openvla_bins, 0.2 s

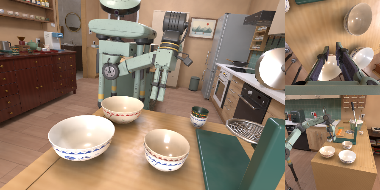R 57 0 537, -20 98 8, -40 -1 -91, 20. Camera 1198, 10 -94 -34

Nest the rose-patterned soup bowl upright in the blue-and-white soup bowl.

113 114 159 125 134 132 42
